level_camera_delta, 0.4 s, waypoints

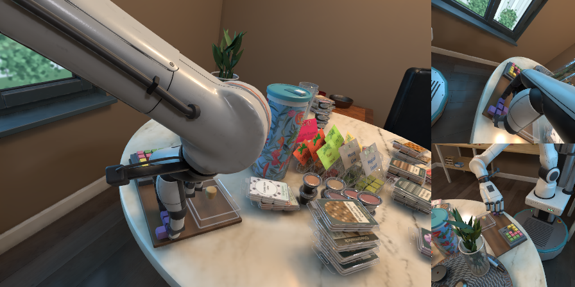R -52 367 350, 0 100 -1, -42 0 91, 28, tips 21 32 177, 22 101 178, 9 62 99, -14 57 89, -30 56 80. Camera 401, 5 49 87, 99 -11 0

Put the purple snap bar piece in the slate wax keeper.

R500481500500500500485t501515497i501485497m500500493r499501493l500501495
